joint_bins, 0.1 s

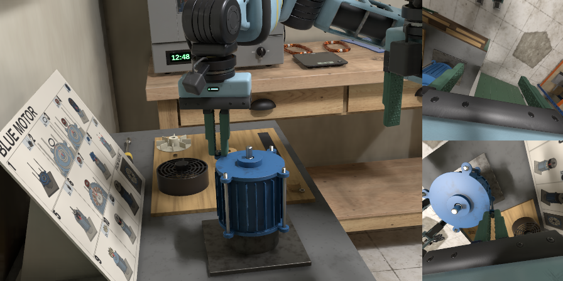R joints 142 14 -110 63 116 -89 159, 617 -113 166, 0 -1 -100, 91 -42 0, 9. L joints 142 36 -82 107 115 -105 76, 431 144 251, 0 0 -100, 0 100 0, 110. Torso joints 380. Base. Camera 837 624 479, -25 -90 -36, -95 29 -6

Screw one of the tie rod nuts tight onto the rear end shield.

128 128 128 127 128 127 127 56 128 128 128 128 128 128 128 255 128 128 128 128
